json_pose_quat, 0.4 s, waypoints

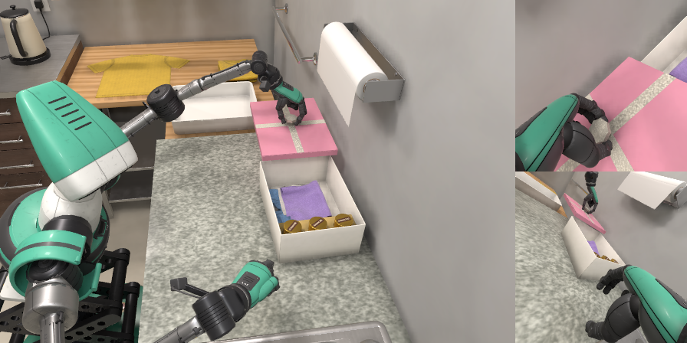R 573 -328 119, 22 27 -94, 58 74 35, 54, tips 15 12 124, 24 81 126, 7 81 125, -10 40 66, -21 39 60. L 760 271 162, 0 0 -100, -99 15 0, 24, tips 14 -27 123, 24 -67 125, 6 -65 124, -10 -43 56, -22 -42 51. Base. Camera 504 -846 890, 10 76 -64, 99 -13 0
{"right": {"position": [0.573, -0.328, 0.119], "rotation": [0.060, 0.321, 0.930, 0.167], "gripper": 0.054, "thumb": [0.015, 0.012, 0.124], "index": [0.024, 0.081, 0.126], "middle": [0.007, 0.081, 0.125], "ring": [-0.010, 0.040, 0.066], "little": [-0.021, 0.039, 0.060]}, "left": {"position": [0.760, 0.271, 0.162], "rotation": [0.001, 0.650, -0.760, -0.001], "gripper": 0.024, "thumb": [0.014, -0.027, 0.123], "index": [0.024, -0.067, 0.125], "middle": [0.006, -0.065, 0.124], "ring": [-0.010, -0.043, 0.056], "little": [-0.022, -0.042, 0.051]}, "base": [0.000, 0.000, 0.000]}

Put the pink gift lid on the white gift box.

{"right": {"position": [0.573, -0.305, 0.120], "rotation": [0.059, 0.323, 0.931, 0.161], "thumb": [0.015, 0.011, 0.125], "middle": [0.007, 0.080, 0.125], "ring": [-0.010, 0.041, 0.065], "little": [-0.022, 0.040, 0.059]}, "left": {"rotation": [0.000, 0.649, -0.761, -0.002], "gripper": 0.010, "thumb": [0.018, -0.051, 0.116], "index": [0.022, -0.053, 0.121], "middle": [0.005, -0.056, 0.121]}, "base": [-0.001, -0.022, 0.000]}
